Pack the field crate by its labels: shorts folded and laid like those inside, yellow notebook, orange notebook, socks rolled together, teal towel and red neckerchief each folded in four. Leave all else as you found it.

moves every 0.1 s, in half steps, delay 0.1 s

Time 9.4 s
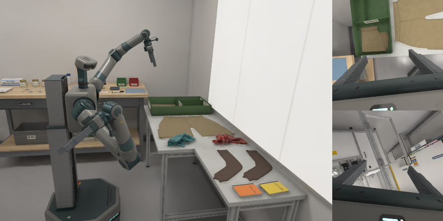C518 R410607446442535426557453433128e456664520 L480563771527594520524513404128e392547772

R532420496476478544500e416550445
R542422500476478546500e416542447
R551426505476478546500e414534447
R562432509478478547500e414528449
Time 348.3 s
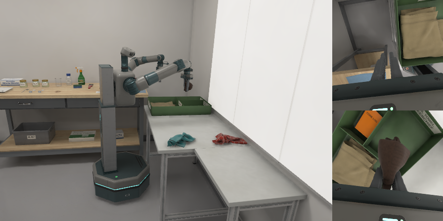C518 R562635826502600502567500425021e534560744 L492626892500600500520500402013e417577928

R519506503505542493500
R518506501507542493500e497496506
R519506503507542493500e495496509
R518506501507542495500e495496509
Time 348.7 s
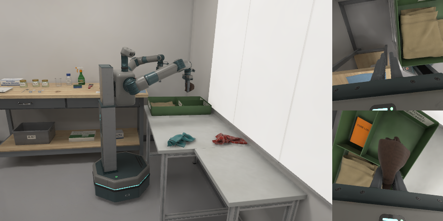C518 R566636827506600504547501412021e533560744 L492626892500600500520500402013e417577928

R518506501505542495500
R518508501505542495500
R518506501505542495500
R518506501507542495500
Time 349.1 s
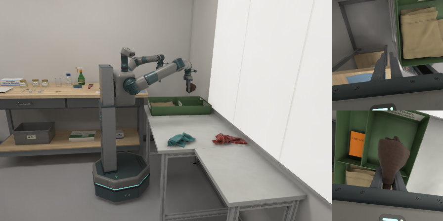C518 R570638828511599505521503402021e532559745 L492626892500600500520500402013e417577928

R518506501507542493497
R518506501507542493500
R518506499505542493500e493498519
R518506501507542495500e493498519
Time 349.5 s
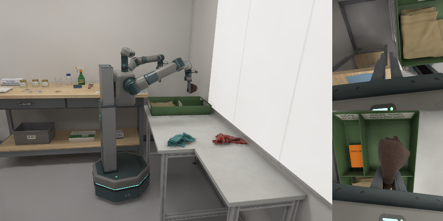C518 R572639828515599505500506400020e532558746 L492626892500600500520500402013e417577928

R518506501507542495500
R518506501507542495500
R521510503509542493500
R525514505513540492500
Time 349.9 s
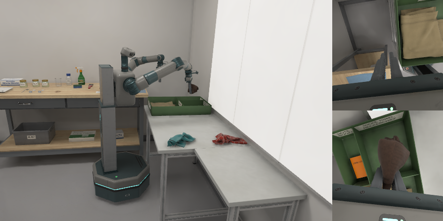C518 R576641829519598505476509403020e531557748 L492626892500600500520500402013e417577928

R527516506517540490500
R529518504519538489500e513518492
R529516506521538489500
R527516506521538491500
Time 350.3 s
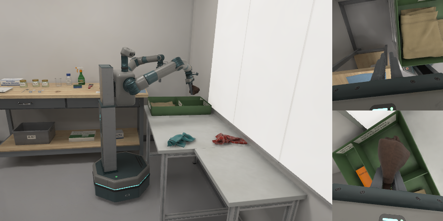C518 R581644830526596508453520414020e531558748 L492626892500600500520500402013e417577928

R527516508519538489500e508520501
R527516506519538489500e510524503
R527516508519538489500e509524505
R529516506519538489500
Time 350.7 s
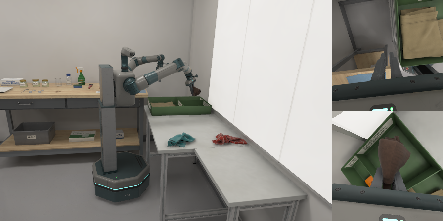C518 R585647832533594511439530426019e532560747 L492626892500600500520500402013e417577928

R529516506519538489500e507524509
R529516506519538489500e509528509
R529516506521538489500
R529516504521538489500
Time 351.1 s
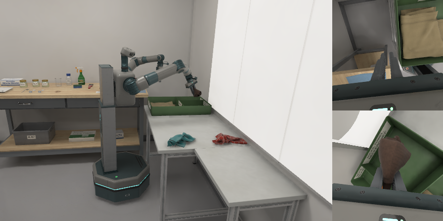C518 R590650833541590512427541445019e533563748 L492626892500600500520500402013e417577928

R529516504519538489500e504528518
R527516504519538489500e508538515
R529516504519538489500e514550514
R527516502519536489500e514548512
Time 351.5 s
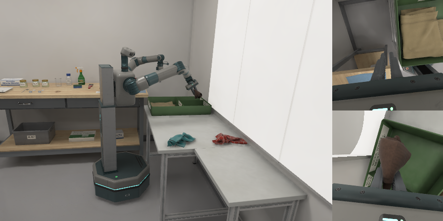C518 R595653834549586512420550467019e534567750 L492626892500600500520500402013e417577928

R520510501513526492500e510538511
hold
R502498498504506497500
hold
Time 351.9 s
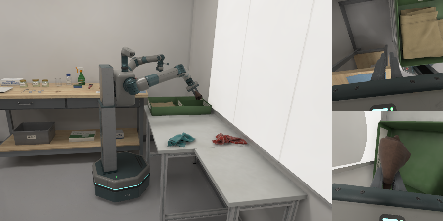C518 R599655835555583510418556484019e536572751 L492626892500600500520500402013e417577928

hold
hold
hold
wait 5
R512518498500500498500e512542500
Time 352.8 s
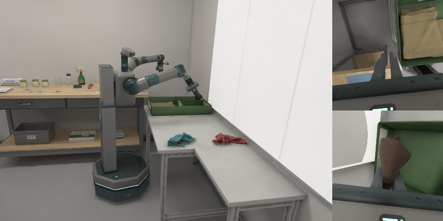C518 R599655835555583510419556485019e536572751 L492626892500600500520500402013e417577928

R526540498501500496500e522572497
R538558499501500494500e524592499
R544562500503500492500e519588503
R542562500503500490500e513584506
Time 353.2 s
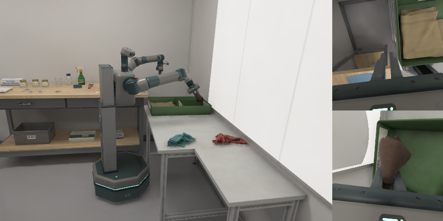C518 R603662835557582510420558485019e539581750 L492626892500600500520500402013e417577928

R542560498503502490500e507576509
R540560498503502490500e505578509
R540558498503500490500
R530552500
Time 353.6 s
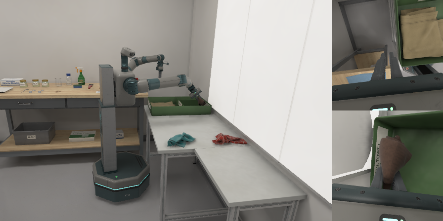C518 R610672835561579511423562486019e541593751 L492626892500600500520500402013e417577928

R522542499
R512536500
R510530501502500498500
R502526500
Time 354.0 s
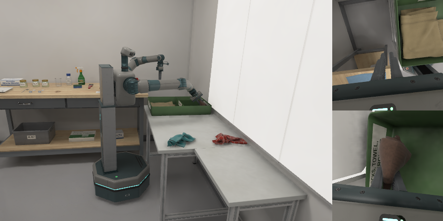C518 R615681836563577511424564486019e541602753 L492626892500600500520500402013e417576928

R495518497
R489514495
R487510494e501526496 Le506504499
hold
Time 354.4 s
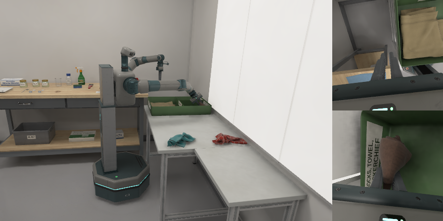C518 R614684836563577512425564486019e541605752 L492626892500600500520500402013e417577928

R495502497
hold
hold
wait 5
R495488497500500500511
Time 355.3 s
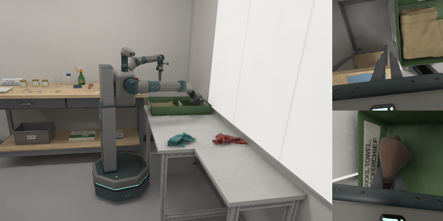C518 R613685835563577512425564486019e541606752 L492626892500600500520500402013e417577928

R494480497500500500523
R494480497
R496486499
R495490505
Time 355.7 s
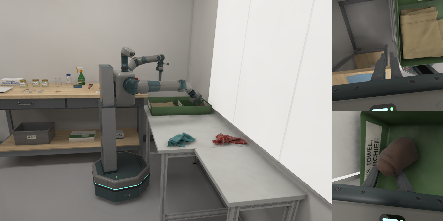C518 R613683835563577512425564486042e541605751 L492626892500600500520500402013e417577928

R490492514
R487490522
R484488527
R482486529
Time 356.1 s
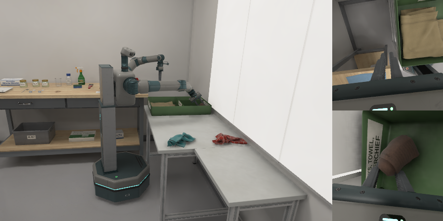C518 R612681837563577511425564486042e541605753 L492626892500600500520500402013e417577928

R482486531
R482486531
R480486533
R480484533
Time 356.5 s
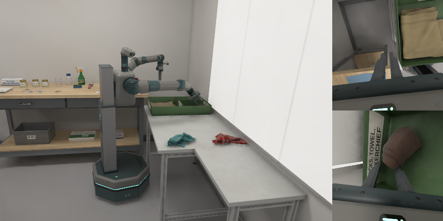C518 R609679843563577511425564486042e539605757 L492626892500600500520500402013e417577928

R482484531
R487488522
hold
R496496501
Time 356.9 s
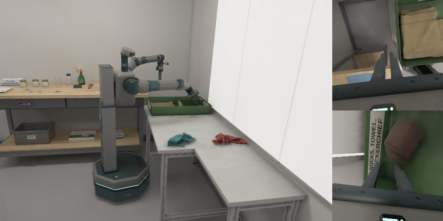C518 R607677848563577511424564486042e537605762 L492626893500600500520500402013e417577928

hold
hold
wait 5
R479472493
R460446489e513494474
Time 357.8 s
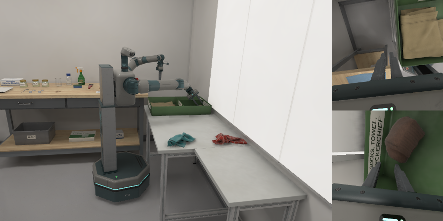C518 R606677849563577511425564486042e537605762 L492626892500600500520500402013e417577928

R445422485e517500463 Le504502499
R443420482e517508463
R453434480495490505500e514500472
R463454479487480508500
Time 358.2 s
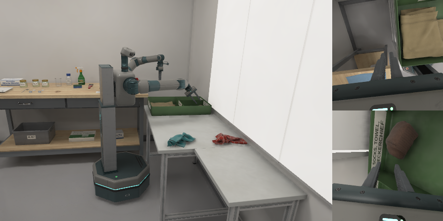C518 R599667847563577512425564486042e539603757 L492626892500600500520500402013e417577928

R471470478482472513500
R474476475478470513500
R474478475478470513500
R474476475478468513500
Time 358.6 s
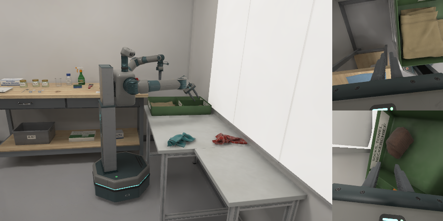C518 R593661844557581513424558470042e541600751 L492626892500600500520500402013e417577928

R474476475480468513500
R474478475478468515500
R474478475478470515500
R476476473478470515500e498474498
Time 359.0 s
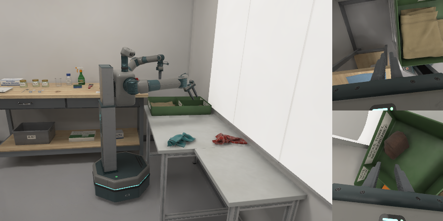C518 R589658841548587512427547450042e542597748 L492626892500600500520500402013e417577928

R474476473480468513500
R476478475480470513500
R481484480485478510500
hold
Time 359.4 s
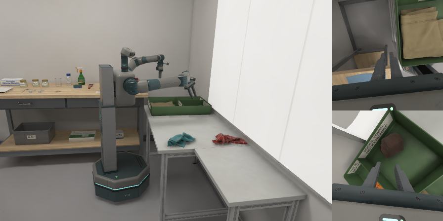C518 R585654837539591509435535433042e542592747 L492626892500600500520500402013e417577928

hold
hold
hold
R501496492498486498540
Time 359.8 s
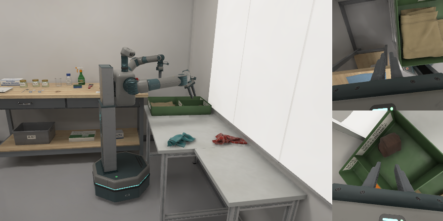C518 R584653836536593508437530428042e542592747 L492626892500600500520500402013e417577928

R502496488494472497540
R506496483492460497540
R506496483492458497535
R506494483492456497500
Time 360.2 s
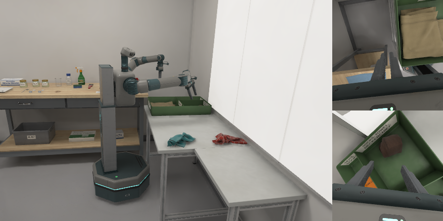C518 R585653834536593510450528418099e543592745 L492626892500600500520500402013e417577928

R504494483492456497500
R503494481492456497500e507496475
R503496481492456497500
R506496483492456497500
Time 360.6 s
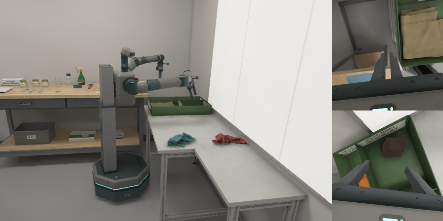C518 R586652831534593515476524406110e544591738 L492626892500600500520500402013e417577928

R505496481490456497500
R504494483492456497500
R504494483492456497500
R503494481492456497500
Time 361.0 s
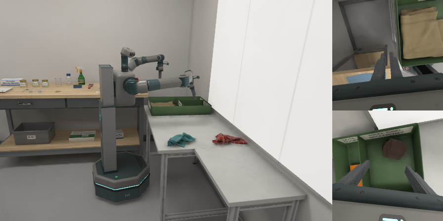C518 R587652829532593518498520402110e545591735 L492626892500600500520500402013e417577928

R503496481490456497500
R503496481490456497500
R503496481492456497500e502496484
R503496481492456497500e502496486
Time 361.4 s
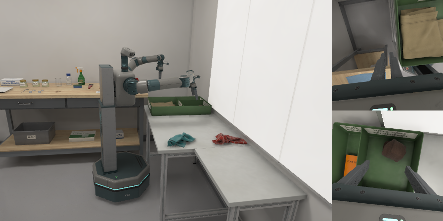C518 R587651827528594520523514404110e546592731 L492626892500600500520500402013e417577928

R503494481492456497500e502500488
R503494481492458497500e503504490
R505496481491458495500
R509500481493456493500
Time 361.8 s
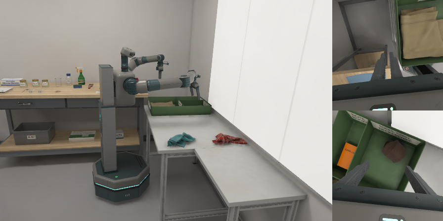C518 R588651824524594522547509412110e546591728 L492626892500600500520500402013e417577928

R514502482497456490500
R516504482498456488500
R518504481500456486500
R518506481500456486500
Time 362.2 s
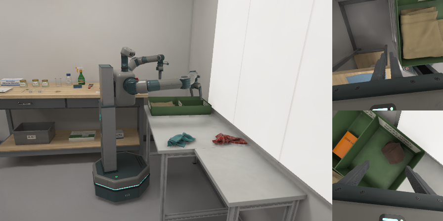C518 R591652821523594526568503427110e546592724 L492626892500600500520500402013e417577928

R518506483500456486500
R518506483500456486500
R518506483500456486500
R518504481500456486500e503512479
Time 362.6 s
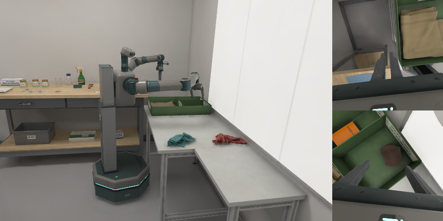C518 R594653819523592532585497447110e547595718 L492626892500600500520500402013e417577928

R518504481500456488500
R516504482500456488500
R516506482500456488500
R516506484500456486500
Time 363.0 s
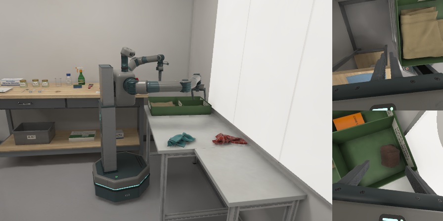C518 R597654816521590537595490470110e547597714 L492626892500600500520500402013e417577928

R518506483500456486500
R518506481500456486500
R516504482500456486500
R516506482500456486500
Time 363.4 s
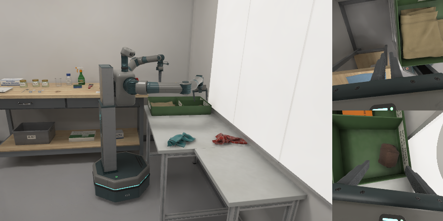C518 R600655814518589542598483495110e547601710 L492626892500600500520500402013e417577928

R514506484500458488500e499512496
R510504486501470490500e502506502
R505500491e500500500
Re500504502
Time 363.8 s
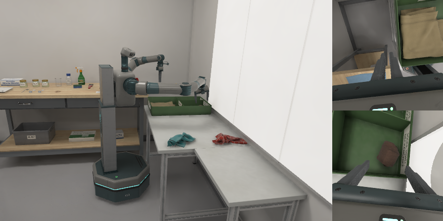C518 R602657811514588545596476516110e547603708 L492626892500600500520500402013e417577928

hold
hold
hold
R495502505499514504460
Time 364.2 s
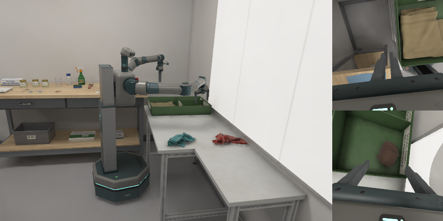C518 R602656811514588546595475517110e547603708 L492626892500600500520500402013e417577928

R489504510497528508460
R484506514495538511460
R484508514495542511463
R484508514495544511500
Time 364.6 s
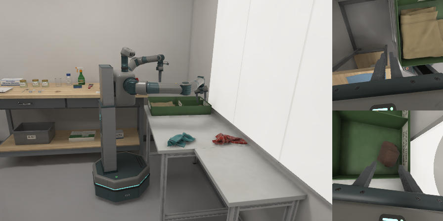C518 R601657813517589542598480503054e547602710 L492626892500600500520500402013e417577928

R484508512495544511500
R484508512496542513500
R482508513496542513500e500486542
R482508513496542513500
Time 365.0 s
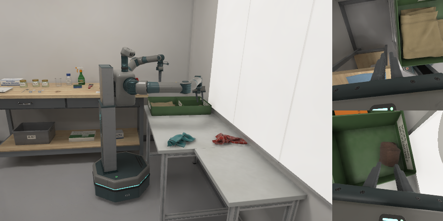C518 R598659815520591535597487479040e547601714 L492626892500600500520500402013e417577928

R482508513495542511500
R482508513495542511500
R482508513495542511500
R482508513496544513500
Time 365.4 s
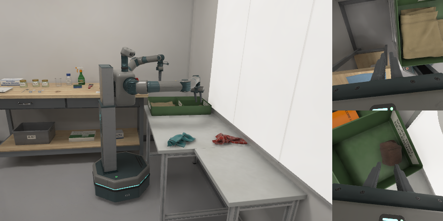C518 R595661818522594527588493454040e547598722 L492626892500600500520500402013e417577928

R482508513496544513500
R482508513496544513500
R482508513495542511500
R480508513493542511500e489492554
